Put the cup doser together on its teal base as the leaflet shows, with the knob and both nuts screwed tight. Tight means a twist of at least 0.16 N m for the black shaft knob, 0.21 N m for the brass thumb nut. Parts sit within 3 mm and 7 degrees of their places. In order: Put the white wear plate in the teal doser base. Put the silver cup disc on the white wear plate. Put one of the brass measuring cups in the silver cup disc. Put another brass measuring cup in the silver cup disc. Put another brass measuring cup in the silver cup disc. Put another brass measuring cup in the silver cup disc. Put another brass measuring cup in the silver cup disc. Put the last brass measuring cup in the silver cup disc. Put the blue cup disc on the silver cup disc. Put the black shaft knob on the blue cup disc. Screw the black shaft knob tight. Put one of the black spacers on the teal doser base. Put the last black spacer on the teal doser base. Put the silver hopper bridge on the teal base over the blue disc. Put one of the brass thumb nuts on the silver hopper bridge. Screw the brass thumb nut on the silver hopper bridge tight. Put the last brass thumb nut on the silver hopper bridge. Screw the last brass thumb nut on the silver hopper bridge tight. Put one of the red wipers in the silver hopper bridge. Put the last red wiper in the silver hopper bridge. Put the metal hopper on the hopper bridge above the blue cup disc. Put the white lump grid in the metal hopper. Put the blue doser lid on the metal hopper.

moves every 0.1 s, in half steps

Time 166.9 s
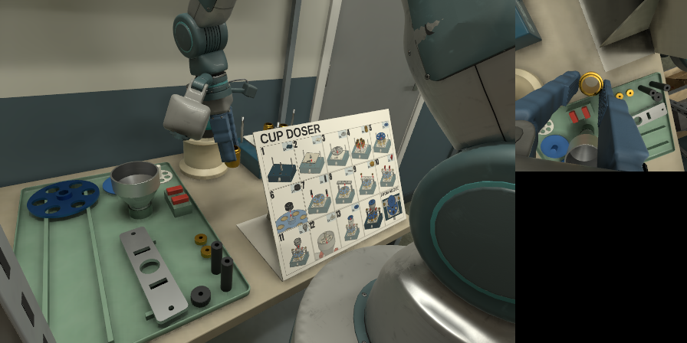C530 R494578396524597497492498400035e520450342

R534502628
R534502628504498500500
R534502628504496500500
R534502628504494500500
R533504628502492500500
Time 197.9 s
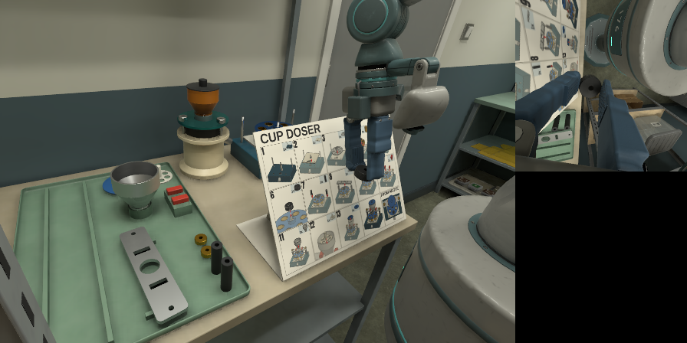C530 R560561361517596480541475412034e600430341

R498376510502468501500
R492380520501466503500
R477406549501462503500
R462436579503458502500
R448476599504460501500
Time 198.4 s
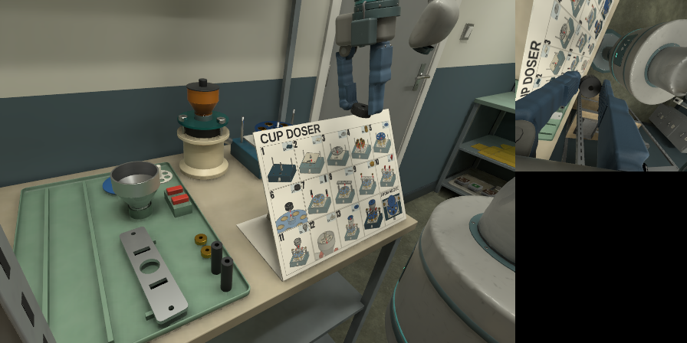C530 R554537374519597488569478431034e611428334

R445506611504466501500
R447524614503468500500
R455526615504468502500
R460526615506470501500
R464526618506470501500
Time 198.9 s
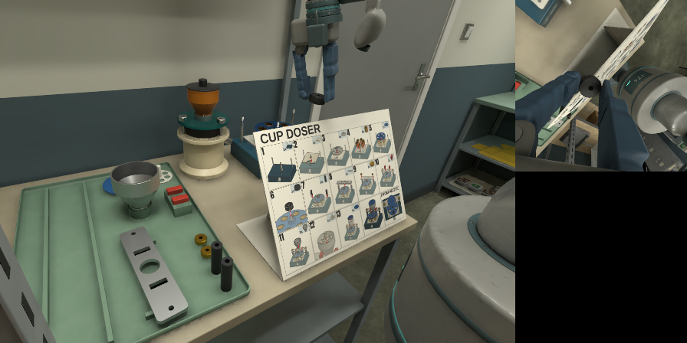C530 R541543404522597496585479452034e592433351

R466528618504468500500
R469528621504468500500
R473528620504470500500
R476528621504470499500
R479528623504468499500
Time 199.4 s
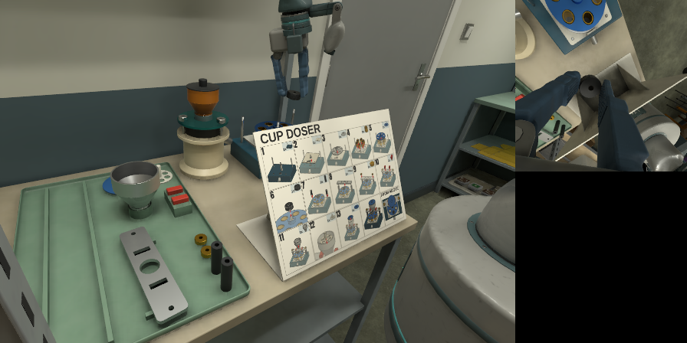C530 R533550435523597503595478478034e578443369

R483528624506468499500
R490528624506470497500
R495526624503470496500
R497530625504468496500
R498536618504468496500
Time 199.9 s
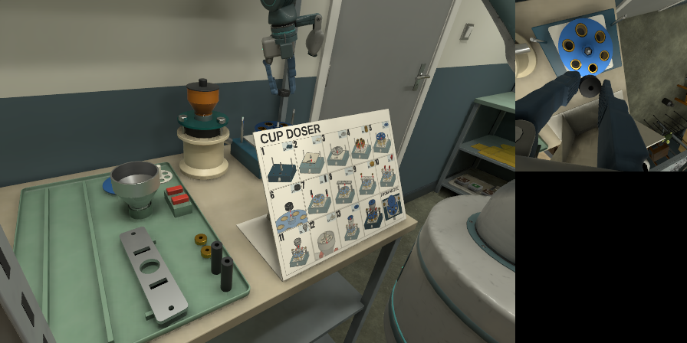C530 R531557468525596511597475504034e570459388

R500560590504468496500
R502584559505470494500
R502586529505474495500
R500574508503480497500
R501552498
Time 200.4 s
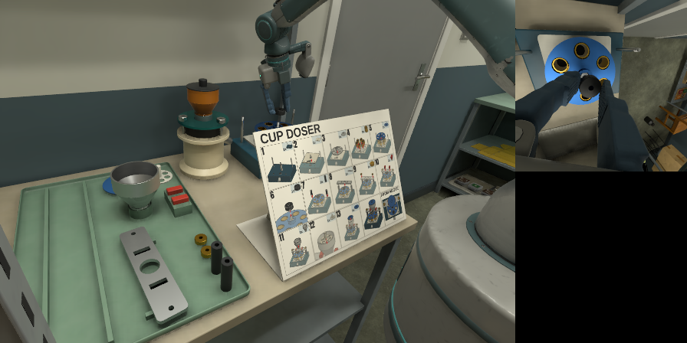C530 R531576479525595518592470525034e565472398

R503532497500496500500
R503512499
hold
R501498498
hold
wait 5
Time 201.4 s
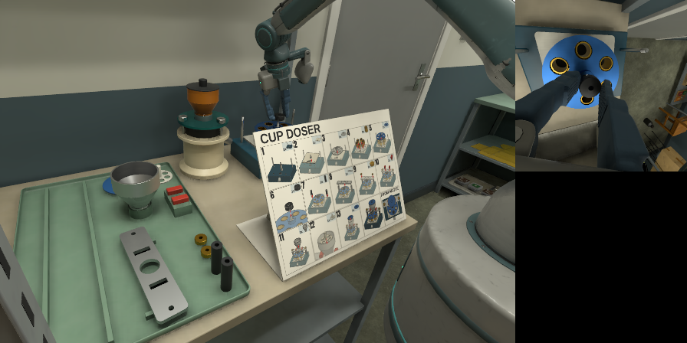C530 R531579479525595518592471526034e564473399

R500504500
R500510500
R500514500
R503514499
R503512499
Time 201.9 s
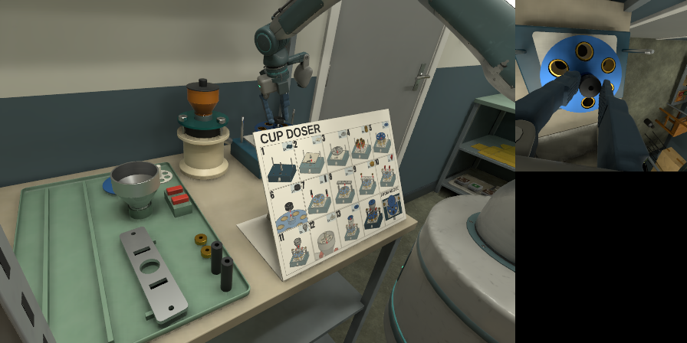C530 R530583479525595518592471526034e564475400

R501508498
R501502498
hold
hold
R503500499500506500500
R503498497500514500500
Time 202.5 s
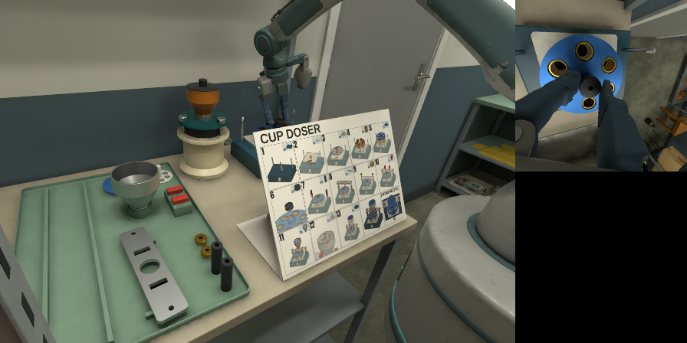C530 R530583479526595518593470523034e563476400

R504496495500530500500
R504496493500544500500
R504496491502552500500
R503496490502552500500
R502496490502552500500
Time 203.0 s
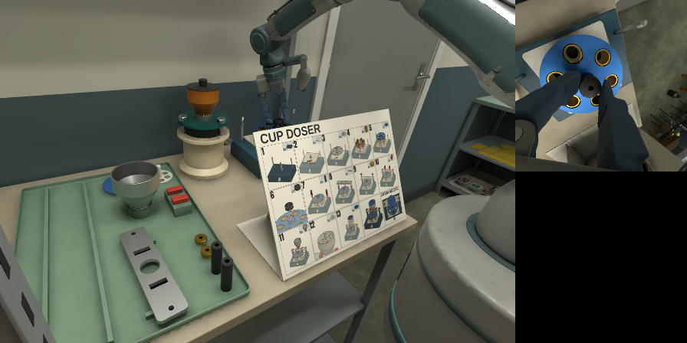C530 R531583477531595504593470480034e562482404

R501496492500548500500
R501496494500530500500
hold
hold
R502496499500500500514
